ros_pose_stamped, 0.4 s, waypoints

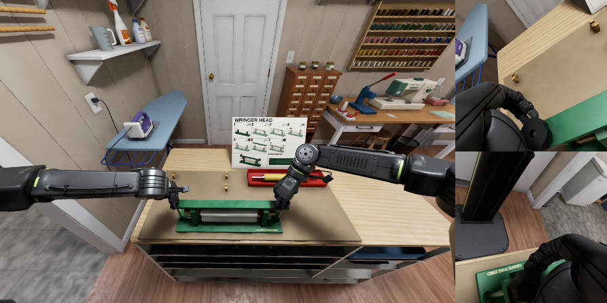R 448 -209 165, 9 -12 -99, -61 78 -15, 40, tips 13 13 105, 20 65 105, 5 66 105, -8 34 55, -18 33 49. L 448 201 164, -15 -5 -99, -96 -24 16, 40, tips 13 -13 105, 20 -65 105, 6 -66 106, -9 -34 56, -18 -33 50. Base. Camera 139 1 669, 76 1 -65, 1 -100 0
right_pose: {position: {x: 0.4479, y: -0.2085, z: 0.1648}, orientation: {x: -0.325, y: 0.943, z: -0.071, w: 0.025}}
right_gripper: {position: 0.0397}
right_thumb: {thumb_x: 0.0131, thumb_y: 0.0132, thumb_z: 0.1045}
right_index: {index_x: 0.0200, index_y: 0.0653, index_z: 0.1053}
right_middle: {middle_x: 0.0055, middle_y: 0.0656, middle_z: 0.1050}
right_ring: {ring_x: -0.0083, ring_y: 0.0337, ring_z: 0.0554}
right_little: {little_x: -0.0183, little_y: 0.0333, little_z: 0.0492}
left_pose: {position: {x: 0.4483, y: 0.2014, z: 0.1644}, orientation: {x: 0.787, y: -0.612, z: -0.046, w: 0.067}}
left_gripper: {position: 0.0399}
left_thumb: {thumb_x: 0.0129, thumb_y: -0.0130, thumb_z: 0.1046}
left_index: {index_x: 0.0201, index_y: -0.0654, index_z: 0.1054}
left_middle: {middle_x: 0.0055, middle_y: -0.0655, middle_z: 0.1057}
left_ring: {ring_x: -0.0085, ring_y: -0.0338, ring_z: 0.0556}
left_little: {little_x: -0.0180, little_y: -0.0327, little_z: 0.0502}
base: {forward: 0.0000, left: 0.0000, turn_left: 0.000}

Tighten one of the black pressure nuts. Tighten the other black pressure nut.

right_pose: {position: {x: 0.4484, y: -0.2080, z: 0.1655}, orientation: {x: -0.514, y: 0.854, z: -0.066, w: 0.037}}
right_gripper: {position: 0.0396}
right_thumb: {thumb_x: 0.0129, thumb_y: 0.0135, thumb_z: 0.1045}
right_index: {index_x: 0.0200, index_y: 0.0657, index_z: 0.1053}
right_middle: {middle_x: 0.0055, middle_y: 0.0658, middle_z: 0.1050}
right_little: {little_x: -0.0173, little_y: 0.0333, little_z: 0.0502}
left_pose: {position: {x: 0.4488, y: 0.2006, z: 0.1651}, orientation: {x: 0.898, y: -0.434, z: -0.033, w: 0.064}}
left_gripper: {position: 0.0397}
left_thumb: {thumb_x: 0.0131, thumb_y: -0.0130, thumb_z: 0.1046}
left_middle: {middle_x: 0.0055, middle_y: -0.0649, middle_z: 0.1059}
left_ring: {ring_x: -0.0088, ring_y: -0.0340, ring_z: 0.0547}
left_little: {little_x: -0.0173, little_y: -0.0327, little_z: 0.0495}
base: {forward: 0.0008, left: -0.0006, turn_left: 0.000}
